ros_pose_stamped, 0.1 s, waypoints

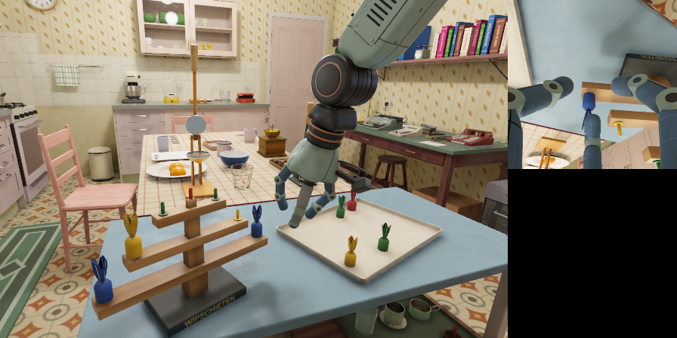R 420 162 937, 25 14 -96, -2 99 14, 43, tips 0 -29 146, 25 15 146, -25 15 146. Base. Camera -51 395 1177, 92 -28 -29, -29 -96 2
pose: {position: {x: 0.4204, y: 0.1624, z: 0.9374}, orientation: {x: -0.001, y: 0.989, z: 0.070, w: 0.127}}
gripper: {position: 0.0425}
thumb: {thumb_x: 0.0000, thumb_y: -0.0292, thumb_z: 0.1461}
index: {index_x: 0.0252, index_y: 0.0146, index_z: 0.1462}
middle: {middle_x: -0.0254, middle_y: 0.0149, middle_z: 0.1465}
base: {forward: 0.0000, left: 0.0000, turn_left: 0.000}

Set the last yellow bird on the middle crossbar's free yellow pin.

pose: {position: {x: 0.4390, y: 0.0894, z: 0.9117}, orientation: {x: -0.063, y: 0.994, z: 0.020, w: 0.090}}
gripper: {position: 0.0433}
thumb: {thumb_x: 0.0000, thumb_y: -0.0298, thumb_z: 0.1459}
index: {index_x: 0.0254, index_y: 0.0146, index_z: 0.1461}
middle: {middle_x: -0.0266, middle_y: 0.0154, middle_z: 0.1465}
